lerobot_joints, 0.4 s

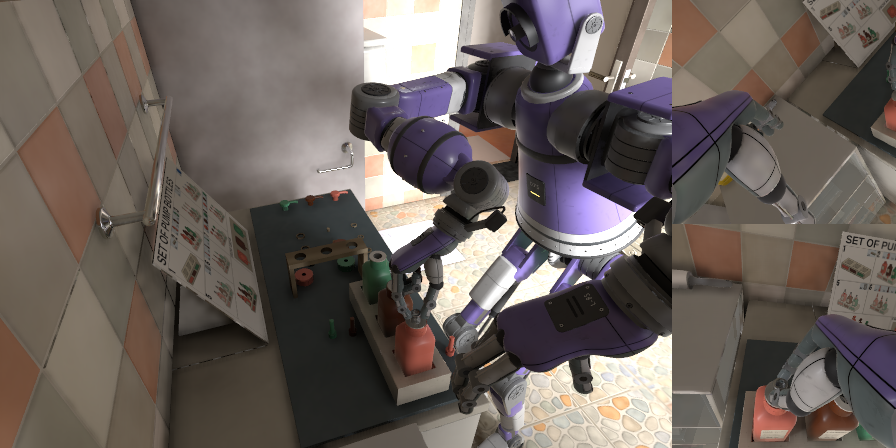R joints 118 -3 -97 101 51 -91 140, 465 173 999, 15 37 -92, 90 -44 -3, 4, tips 16 34 124, 16 61 125, 7 45 63, -10 43 56. L joints 112 80 -64 95 99 -76 -12, 492 394 1124, 0 0 -100, -89 46 0, 96, tips 15 12 123, 21 -106 124, 4 -106 125, -13 -107 122. Torso joints 437. Base. Camera 744 548 1497, -30 -76 -57, -92 40 -5
{"right_j1.pos": 118.2, "right_j2.pos": -2.7, "right_j3.pos": -97.2, "right_j4.pos": 100.6, "right_j5.pos": 51.3, "right_j6.pos": -91.0, "right_j7.pos": 139.7, "right_grip.pos": 4, "right_thumb_x.pos": 15.8, "right_thumb_y.pos": 34.3, "right_thumb_z.pos": 124.3, "right_index_x.pos": 15.5, "right_index_y.pos": 60.5, "right_index_z.pos": 125.0, "right_middle_x.pos": 6.7, "right_middle_y.pos": 45.2, "right_middle_z.pos": 63.1, "right_ring_x.pos": -10.0, "right_ring_y.pos": 42.7, "right_ring_z.pos": 55.6, "left_j1.pos": 111.6, "left_j2.pos": 80.3, "left_j3.pos": -64.1, "left_j4.pos": 95.3, "left_j5.pos": 99.0, "left_j6.pos": -76.2, "left_j7.pos": -11.7, "left_grip.pos": 100, "left_thumb_x.pos": 15.0, "left_thumb_y.pos": 12.0, "left_thumb_z.pos": 123.1, "left_index_x.pos": 21.1, "left_index_y.pos": -105.7, "left_index_z.pos": 124.2, "left_middle_x.pos": 4.0, "left_middle_y.pos": -106.2, "left_middle_z.pos": 125.3, "left_ring_x.pos": -12.5, "left_ring_y.pos": -106.9, "left_ring_z.pos": 121.5, "t1.pos": 437.4, "forward.pos": 0.0, "left.pos": 0.0, "turn_left.pos": 0.0}

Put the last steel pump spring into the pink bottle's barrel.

{"right_j1.pos": 116.0, "right_j2.pos": -4.0, "right_j3.pos": -96.7, "right_j4.pos": 101.4, "right_j5.pos": 46.3, "right_j6.pos": -95.6, "right_j7.pos": 139.2, "right_grip.pos": 0, "right_thumb_x.pos": 16.8, "right_thumb_y.pos": 45.5, "right_thumb_z.pos": 121.1, "right_index_x.pos": 17.4, "right_index_y.pos": 50.1, "right_index_z.pos": 122.1, "right_middle_x.pos": 6.7, "right_middle_y.pos": 45.3, "right_middle_z.pos": 63.0, "right_ring_x.pos": -10.0, "right_ring_y.pos": 42.8, "right_ring_z.pos": 55.5, "left_j1.pos": 111.7, "left_j2.pos": 80.4, "left_j3.pos": -63.9, "left_j4.pos": 95.4, "left_j5.pos": 99.0, "left_j6.pos": -76.3, "left_j7.pos": -11.7, "left_grip.pos": 100, "left_thumb_x.pos": 15.0, "left_thumb_y.pos": 12.0, "left_thumb_z.pos": 123.1, "left_index_x.pos": 21.1, "left_index_y.pos": -105.6, "left_index_z.pos": 124.2, "left_middle_x.pos": 4.0, "left_middle_y.pos": -106.2, "left_middle_z.pos": 125.3, "left_ring_x.pos": -12.6, "left_ring_y.pos": -106.9, "left_ring_z.pos": 121.5, "t1.pos": 435.3, "forward.pos": -0.2, "left.pos": -0.1, "turn_left.pos": 0.0}
